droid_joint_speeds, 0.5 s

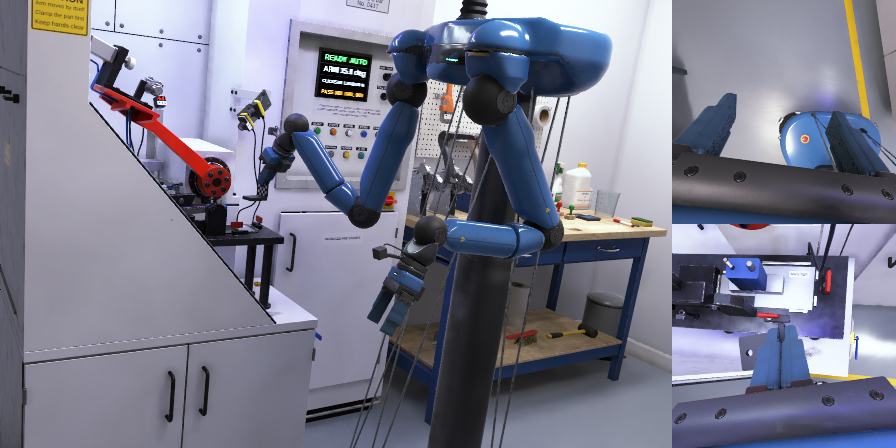R joints 34 6 133 -16 -109 -161, 391 -500 1139, 26 -48 -84, -89 -46 -1, 5. L joints 7 -43 139 -1 -70 165, 271 241 965, 43 6 -90, -12 -99 -12, 94. Torso joints 799. Base. Camera 831 1449 1457, -33 -92 -21, -94 31 11

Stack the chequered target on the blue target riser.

[0.02, -0.01, 0.01, 0.01, 0.00, -0.01, 1.00, -0.02, -0.02, 0.01, -0.01, 0.01, 0.02, 0.00, 0.000, -0.020, -0.018, -0.025]
